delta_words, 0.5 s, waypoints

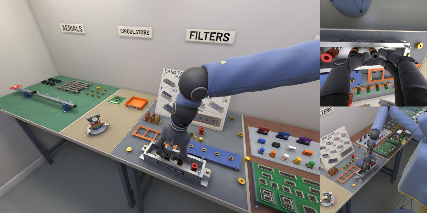R 35 516 385, -16 98 9, -89 -18 42, 21, tips 0 -23 177, 15 21 178, -15 21 178. Camera 577, 0 57 82, 100 0 0

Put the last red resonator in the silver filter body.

R right 14 up 51 away 13 open 10t500495500i500505501m500505500
